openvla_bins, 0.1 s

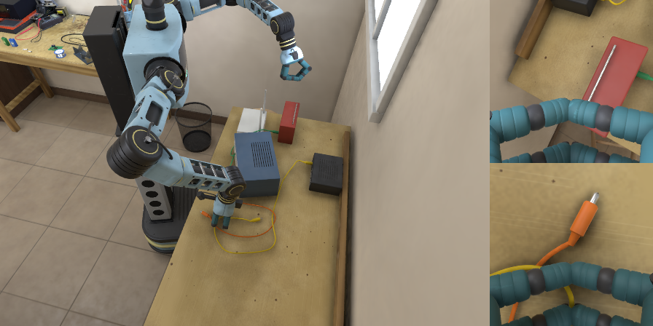R -86 187 1066, -22 61 76, 8 -76 64, 0, tips 19 -5 108, 19 5 108, -19 6 108, -19 -6 108. L 207 -315 1217, 33 85 41, -94 33 7, 0, tips 19 3 108, 19 -6 109, -19 -5 107, -19 4 107. Base. Camera 946, 2 -64 -77

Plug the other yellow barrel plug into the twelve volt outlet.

128 128 129 128 128 128 22 128 122 129 128 135 131 128 134 131 128 121 131 128 128 128 128 128 128 0 128 128 128 128 128 128 128 128 128 128 128 128 128 128 128
